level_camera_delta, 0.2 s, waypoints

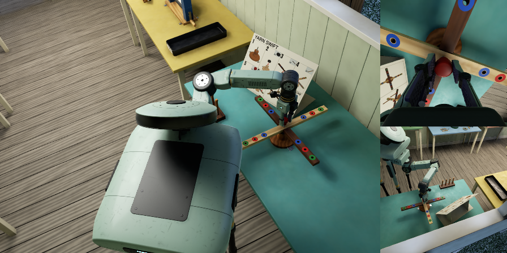R 286 1173 1001, 0 100 0, -72 0 -70, 31. Base. Camera 1317, -10 75 65, 99 14 0

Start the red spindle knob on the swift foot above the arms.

R501510499500500500490 B500500500
